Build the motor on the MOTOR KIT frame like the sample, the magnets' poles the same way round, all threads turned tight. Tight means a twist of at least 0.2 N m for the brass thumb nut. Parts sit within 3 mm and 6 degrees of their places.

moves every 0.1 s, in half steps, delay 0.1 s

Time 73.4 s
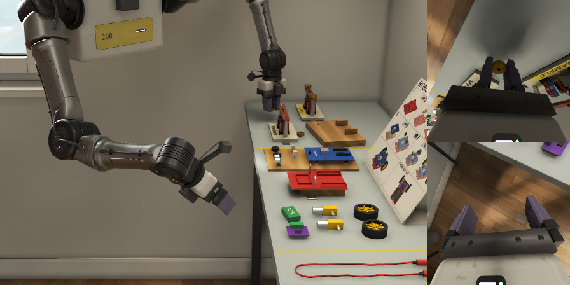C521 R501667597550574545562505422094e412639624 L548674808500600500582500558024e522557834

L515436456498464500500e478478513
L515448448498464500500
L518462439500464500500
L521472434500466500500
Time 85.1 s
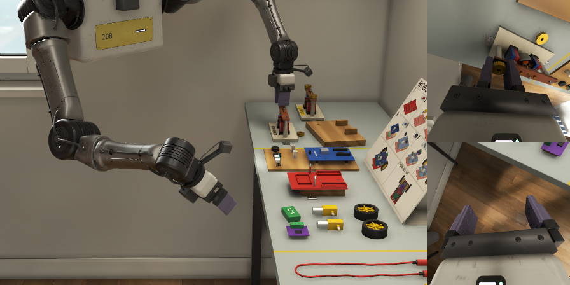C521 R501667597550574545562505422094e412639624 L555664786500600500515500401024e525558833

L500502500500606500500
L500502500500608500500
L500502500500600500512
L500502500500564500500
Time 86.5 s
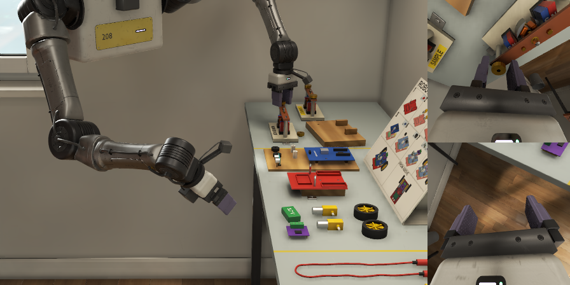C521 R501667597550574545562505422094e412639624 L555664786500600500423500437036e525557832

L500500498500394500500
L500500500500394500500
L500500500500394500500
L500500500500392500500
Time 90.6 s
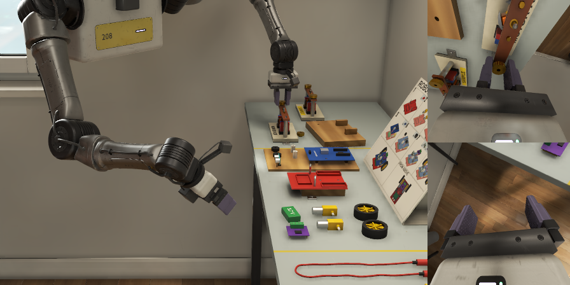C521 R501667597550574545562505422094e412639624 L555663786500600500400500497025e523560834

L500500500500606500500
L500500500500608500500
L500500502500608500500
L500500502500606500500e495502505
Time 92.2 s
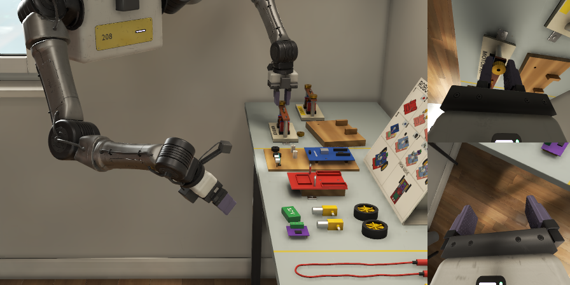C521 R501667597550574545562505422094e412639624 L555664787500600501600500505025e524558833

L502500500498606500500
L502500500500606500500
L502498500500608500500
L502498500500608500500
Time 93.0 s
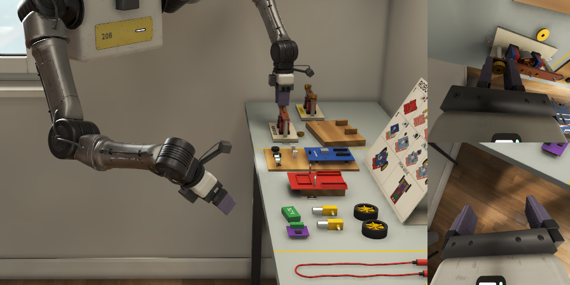C521 R501667597550574544562505422094e412639624 L555664786500600500506500400025e525557833

L500498498500608500500
L500498498500606500500
L500498500500600500511
L500498500500564500500
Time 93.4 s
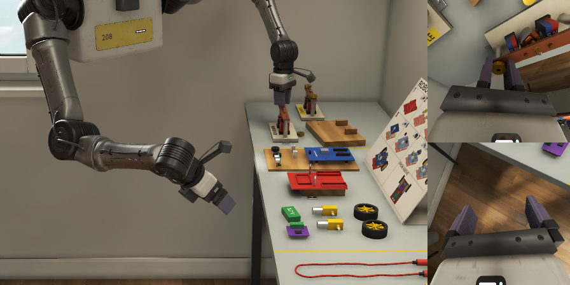C521 R501666597550574545562505422094e412639624 L555664786500600500434500425025e525558833

L500498500500524500500
hold
hold
hold
L500500500500456500500
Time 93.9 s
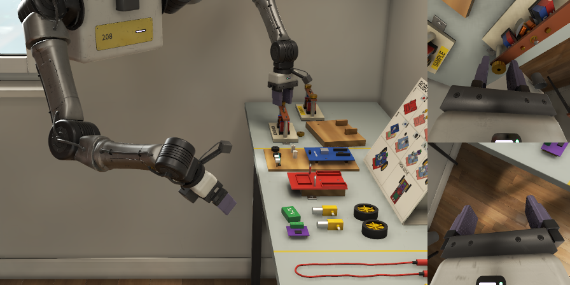C521 R501667597550574544562505422094e412639624 L555663786500600500421500439036e525557833

L500500500500414500500
L500500500500394500500
L500502500500394500500
L500502500500394500500
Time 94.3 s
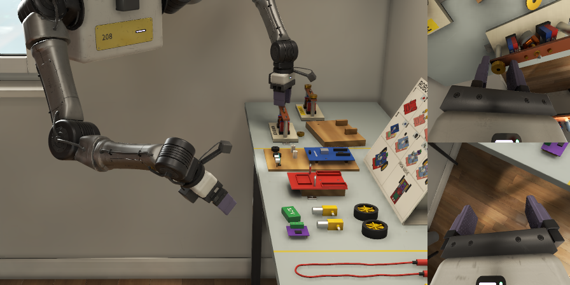C521 R501667597550574545562505422094e412639624 L555663786500600500460500408036e525557833

L500500500500394500500
L500500500500392500500
L500500500500392500500
L500500500500392500500
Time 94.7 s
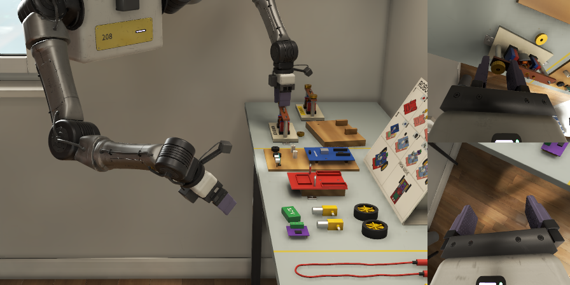C521 R501667597550574545562505422094e412639624 L555664786500600500536500407036e525558833

L500500500500394500500
L500500500500394500500
L500500500500392502500e498508502
L500500500500392502500
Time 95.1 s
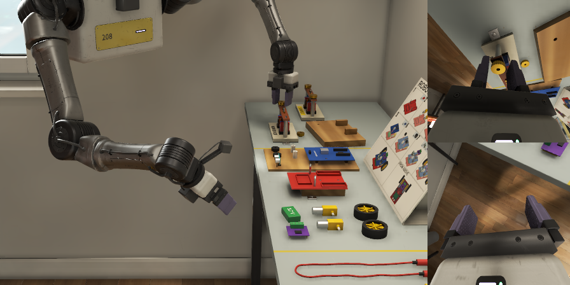C521 R501667597550574545562505422094e412639624 L555664786500600500591500459036e525558833

L500500500502394500500
L498502500502394500500
L500500500500392500500
L500500500500392500500
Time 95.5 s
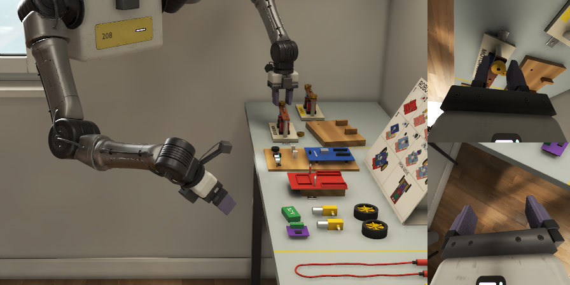C521 R501667597550574545562505422094e412639624 L555664786500600500594500535036e524558833

L500500500500392500500
L500500500500394500500
L500500500500394500500e495506505
L500500500500394500500
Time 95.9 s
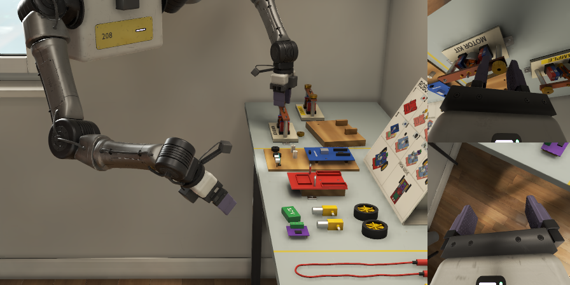C521 R501667597550574545562505422094e412639624 L555664786500600500541500591036e524558833

L500500500500392500500
L498500500502392500500
L500500500502394500500
L500500500500394500500
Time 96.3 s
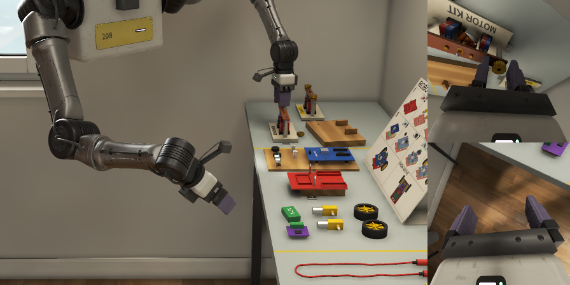C521 R501667597550574545562505422094e412639624 L555664786500600500474500597036e524559834

L500500500500394500500
L500500500500392500500
L500500500500392500500
L500500500500394500500
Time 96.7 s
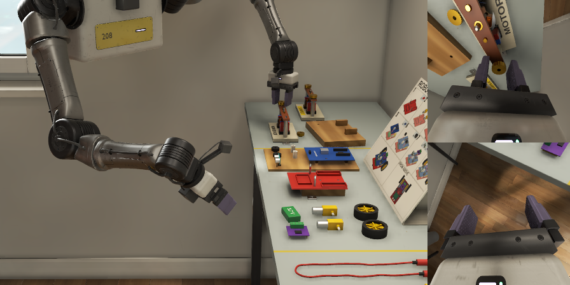C521 R501667597550574545562505422094e412639624 L555664786500600500409500542036e524559834

L500500500500400500500
L500500500500436500500
L498500500500476500500
hold
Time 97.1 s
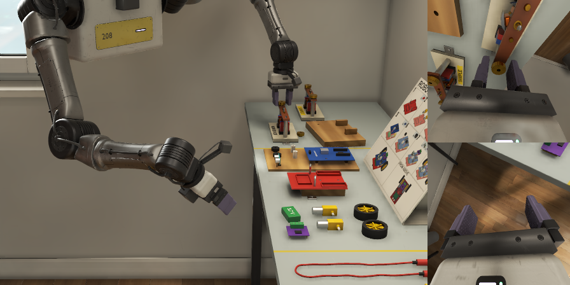C521 R501667597550574545562505422094e412639624 L555664786500600500403500478036e524559834

L500500500500500500464
hold
hold
hold
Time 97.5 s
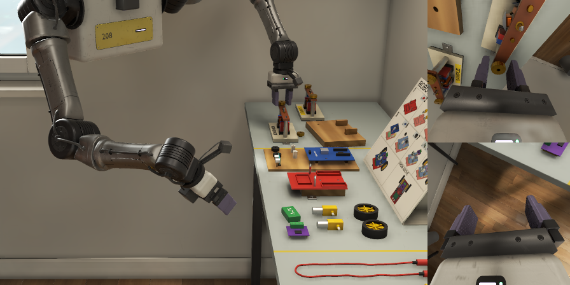C521 R501667597550574545562505422094e412639624 L555664786500600500403500476036e524559834

hold
hold
hold
hold
L498500500500544500500e495504505
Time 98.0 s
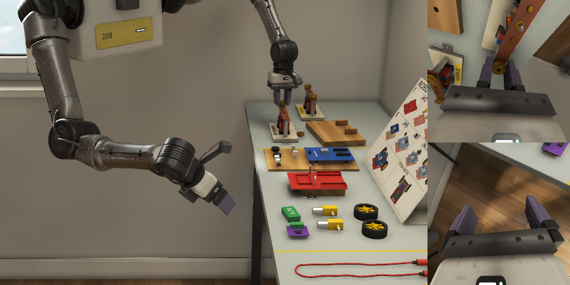C521 R501667597550574545562505422094e412639624 L555664786500600500403500476025e524559834

L498500500500588500500
L498500500500606500500
L498500500500606500500
L498500500500608500500
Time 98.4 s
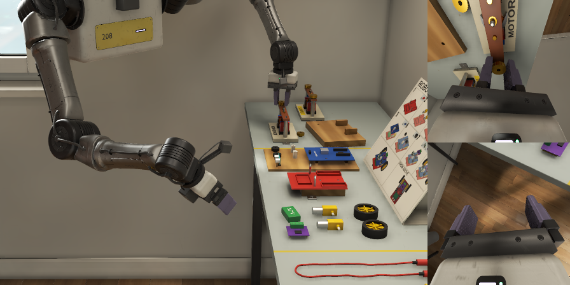C521 R501667597550574545562505422094e412639624 L555664786500600500406500535025e523560834

L498500500500608500500
L498500500500606500500
L498500500500606500500
L498500500498608500500
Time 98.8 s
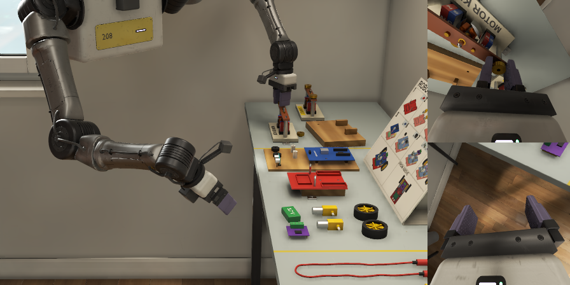C521 R501667597550574544562505422094e412639624 L555664786500600500449500586025e524559834

L498500502498608500500
L500500502500606500500
L500500502500606500500e500502500
L500500500500608500500
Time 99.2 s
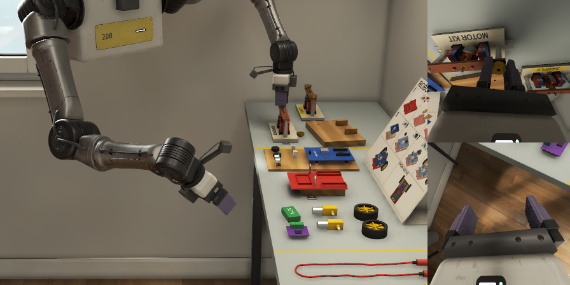C521 R501667597550574544562505422094e412639624 L555664786500600500525500597025e524558833

L500500500500608500500
L500500500500608500500
L500500500500606502500
L500500500500606502500
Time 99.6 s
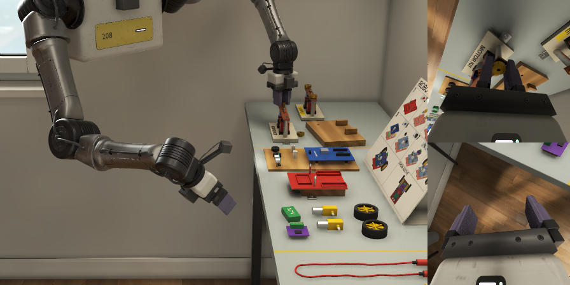C521 R501667597550574545562505422094e412639624 L555664786500600500591500542025e524558833

L500500500498608500500
L500500500498608500500e497504503
L500500500500606502500
L500500500500606502500
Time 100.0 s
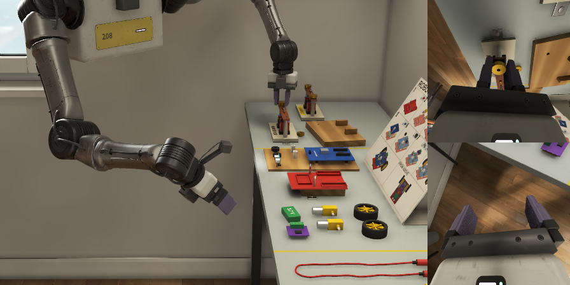C521 R501667597550574545562505422094e412639624 L555664786500600500597500476025e524558833

L500500500500608500500
L500500500500608500500
L500500500500606500500
L500500500500608500500
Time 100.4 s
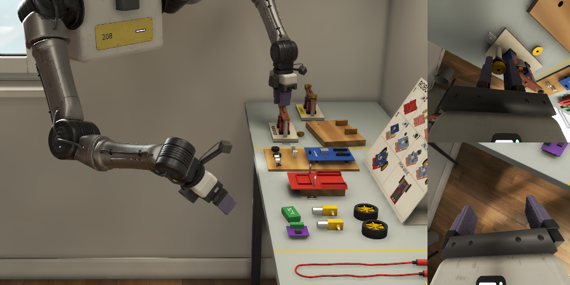C521 R501667597550574544562505422094e412639624 L555664786500600500552500415025e525558833

L500500500500608500500
L500500500500608500500
L500500500500606500500
L500500500500606502500
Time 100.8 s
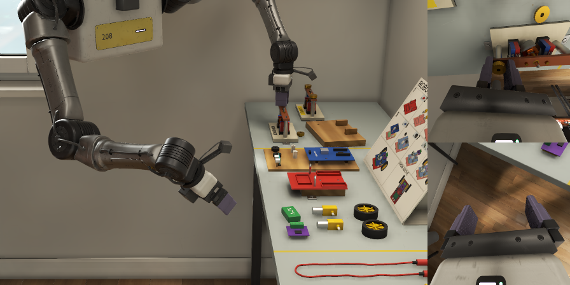C521 R501667597550574544562505422094e412639624 L555664786500600500467500406025e525557832

L500500500500600502511
L500500500500564500500e498502502
L500500500500524500500
hold
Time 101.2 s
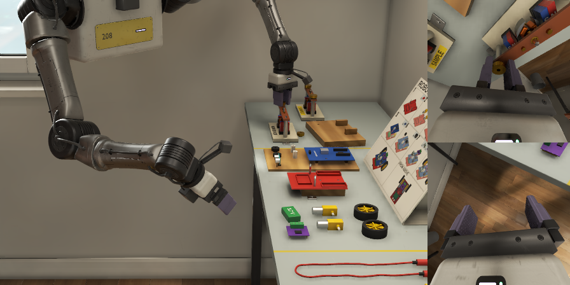C521 R501666597550574544562505422094e412639624 L555664786500600500421500438025e525557832

L500498500500500500500
hold
hold
hold
L500502500500456500500
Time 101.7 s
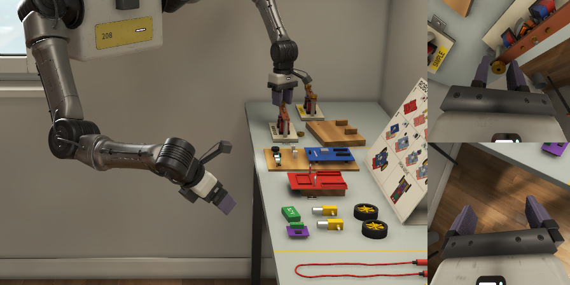C521 R501667597550574545562505422094e412639624 L555664786500600500421500439036e525557832

L500502500500414500500
L500500500500394500500
L500500500500392500500
L500500500500394500500
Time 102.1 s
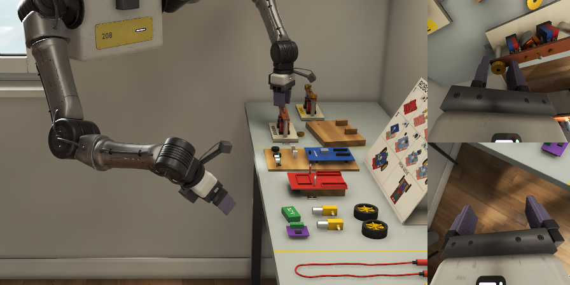C521 R501667597550574545562505422094e412639624 L555664786500600500460500408036e525558832

L500500500500394500500
L500500500500394500500
L500500500500392500500e495506505
L500500500502392500500
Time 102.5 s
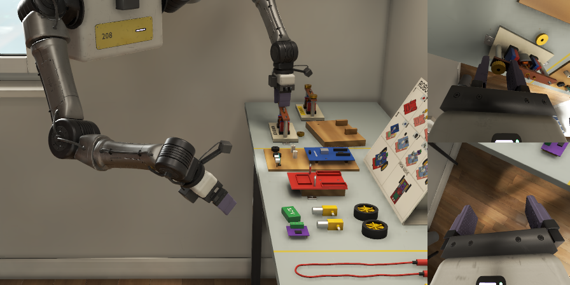C521 R501667597550574545562505422094e412639624 L555664786500600500536500407036e525557832

L498500500502394500500
L498500500500394500500
L500500500500392500500
L500500500500392500500
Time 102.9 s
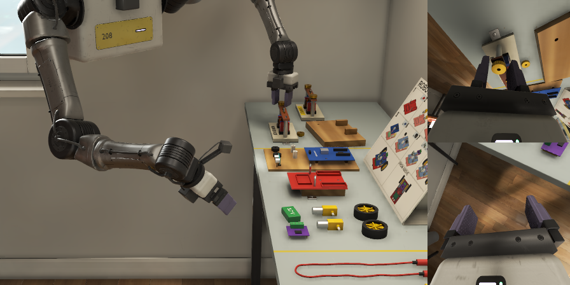C521 R501667597550574545562505422094e412639624 L555664786500600500587500450036e525558833

L500500500500394500500
L500500500500394500500
L500500500500392500500
L500500500500392500500
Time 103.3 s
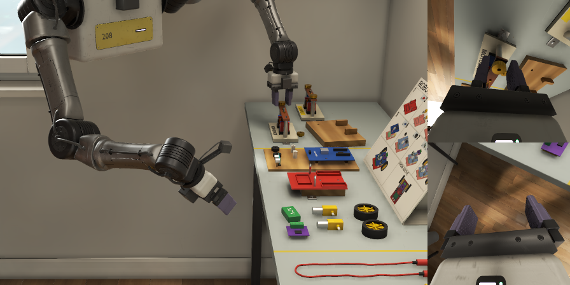C521 R501667597550574544562505422094e412639624 L555664786500600500597500526036e524558833

L500500500500394500500
L500500502500394500500e497508503
L500500502500392502500
L500500500500392500500
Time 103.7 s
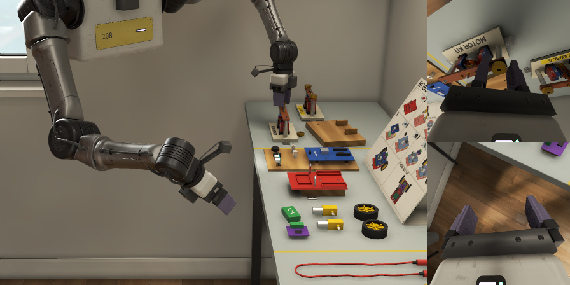C521 R501667597550574544562505422094e412639624 L555664786500600500542500591036e524559833

L500500500502394500500
L500502500500394500500
L500502500500394500500
L498500500500392500500
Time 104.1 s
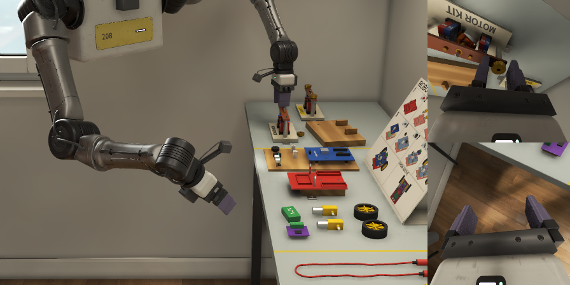C521 R501667597550574544562505422094e412639624 L555664786500600500466500594036e524559834

L500500498500392500500
L500500500500392500500
L500500500500394500500
L500500500500394500500e495506505
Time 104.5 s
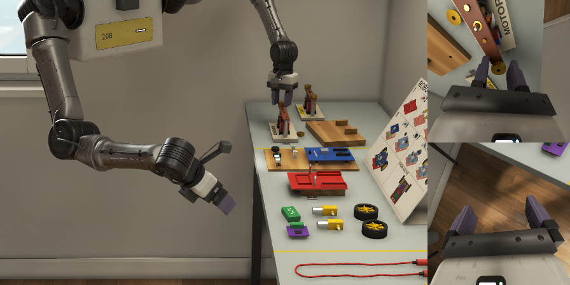C521 R501667597550574544562505422094e412639624 L555664786500600500414500551036e524559834

L500500500500400500500
L500500500500436500500
hold
L500500500500496500500
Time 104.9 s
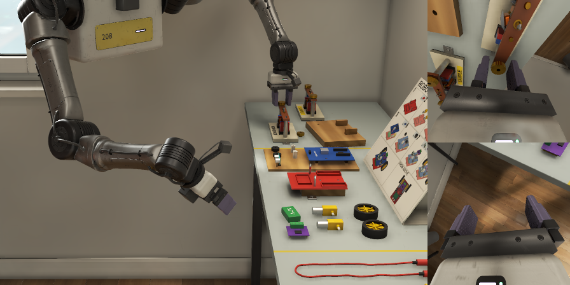C521 R501667597550574545562505422094e412639624 L555664786500600500402500478036e523560834

L500500500500500500464
hold
hold
hold
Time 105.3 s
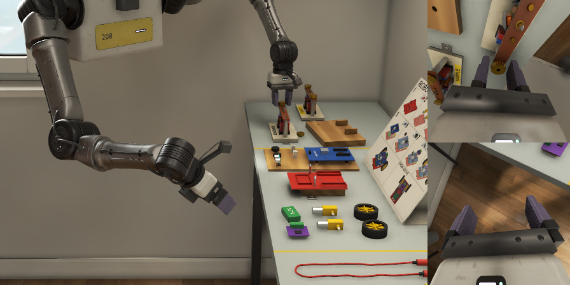C521 R501667597550574544562505422094e412639624 L555664786500600500403500476036e523560834

hold
hold
hold
hold
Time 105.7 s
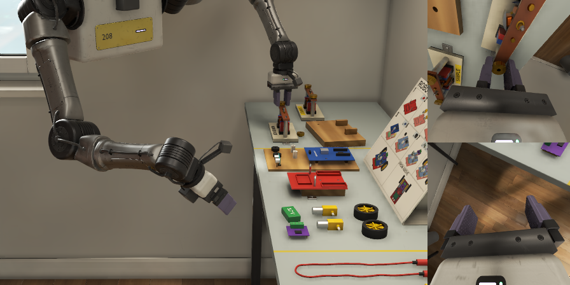C521 R501667597550574545562505422094e412639624 L555664786500600500403500476025e523560834

L498500500500546500500
L498500500500590500500
L498500500500610500500
L498500500500612500500
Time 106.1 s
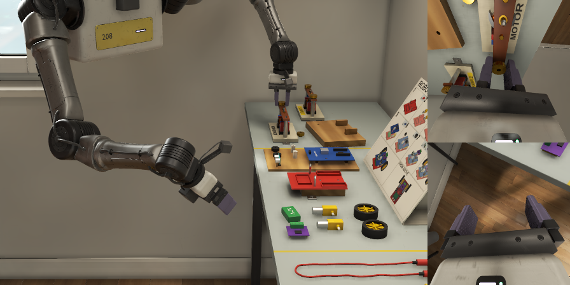C521 R501667597550574544562505422094e412639624 L555664786500600500402500518025e523560834

L498500500500612500500
L498500500500612500500
L498500500500614500500
L498500500500614500500
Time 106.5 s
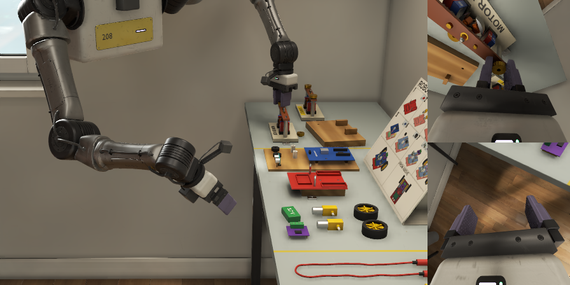C521 R501667597550574544562505422094e412639624 L555664786500600500446500584025e524559833

L498500500500612500500e500502500
L498500500500612500500
L498500500498612500500
L498500500498612500500
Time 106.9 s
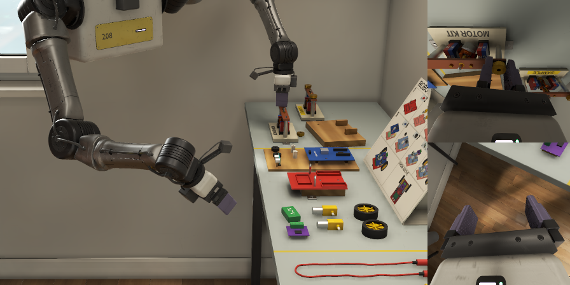C521 R501666597550574544562505422094e412639624 L555664786500600500525500597025e524559833

L498500500500612500500
L498500500500614502500
L498500500500614502500
L498500500500612500500e497504503
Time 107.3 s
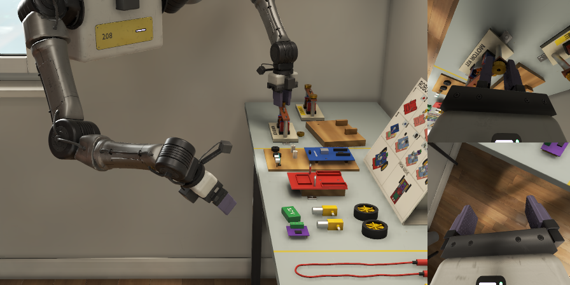C521 R501667597550574545562505422094e412639624 L555664786500600500582500557025e525559833

L498500500498612500500
L498500500498612502500
L498500500500612502500
L498500500500612500500
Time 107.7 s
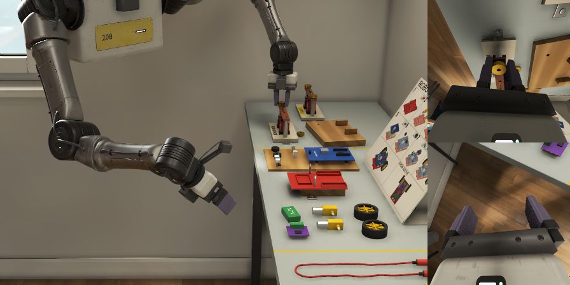C521 R501667597550574545562505422094e412640624 L555664786500600500598500478025e524559833

L498500500500612500500
L498500500500614500500
L498500500500614500500
L500500502500608500500
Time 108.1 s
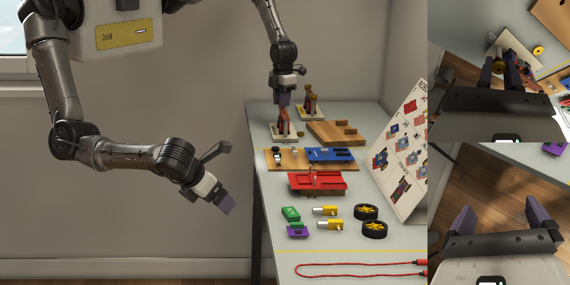C521 R501667597550574544562505422094e412639624 L555664786500600500543500410025e525558833

L500500502500570500500
L500500500500528500500
hold
hold
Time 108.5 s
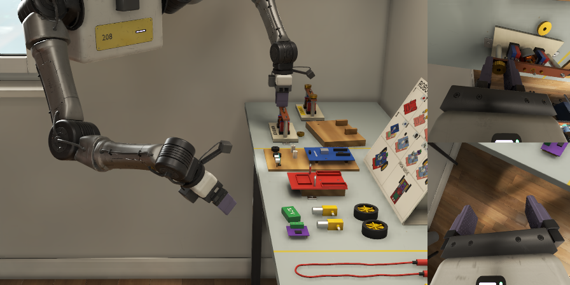C521 R501667597550574544562505422094e412639624 L555664786500600500504500400025e525558832

hold
L500500500500522500500
L500502500500544500500
L500502500500554500500
L498502500500552500511
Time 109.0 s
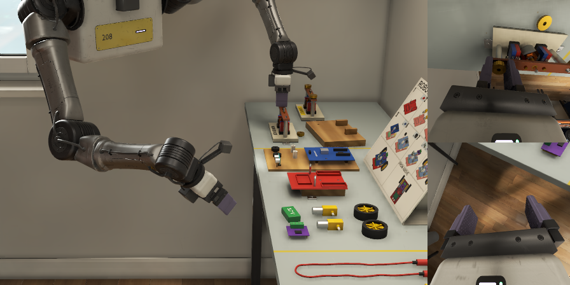C521 R501667597550574545562505422094e412639624 L555664786500600500494500400025e525558832

L498502500500536500500
hold
L500500500
hold
